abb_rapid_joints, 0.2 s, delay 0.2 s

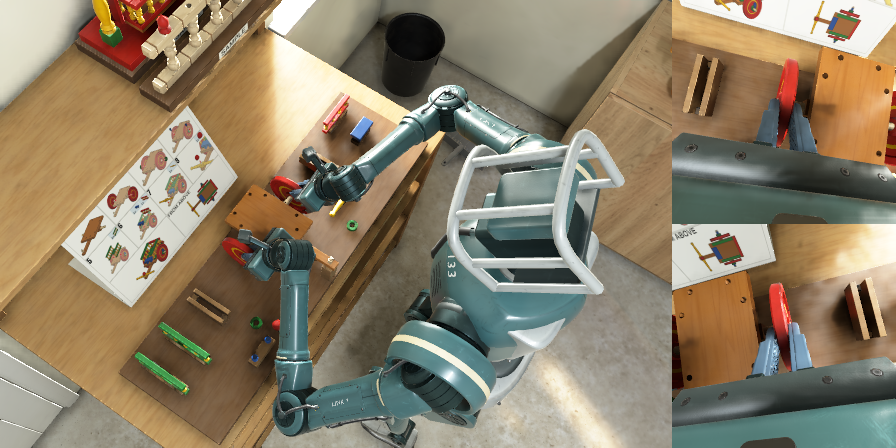R joints 61 26 -82 105 -151 84 79, 510 -55 137, 58 1 -82, -1 -100 -1, 13. L joints 35 30 -49 111 -161 88 53, 510 136 137, 58 -1 -82, 0 -100 1, 14. Torso joints 466. Base. Camera 140 535 1547, 16 -37 -92, -84 -54 7
T_ROB_R: MoveAbsJ [61.3,25.6,-81.7,104.8,-150.5,83.7,78.8], vmax, fine, tool0;
T_ROB_R: g_MoveTo 13.5;
T_ROB_L: MoveAbsJ [35.2,30.0,-49.1,111.5,-160.8,87.6,52.8], vmax, fine, tool0;
T_ROB_L: g_MoveTo 13.5;
Set_torso [466.0];
Set_base [0.0,0.0,0.0];

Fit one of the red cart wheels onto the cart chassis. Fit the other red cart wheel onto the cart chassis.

T_ROB_R: MoveAbsJ [61.4,23.6,-81.9,103.9,-150.8,84.4,79.4], vmax, fine, tool0;
T_ROB_R: g_MoveTo 0.4;
T_ROB_L: MoveAbsJ [36.9,29.1,-51.5,111.0,-160.9,88.0,54.7], vmax, fine, tool0;
T_ROB_L: g_MoveTo 0.5;
Set_base [-0.1,0.0,0.0];
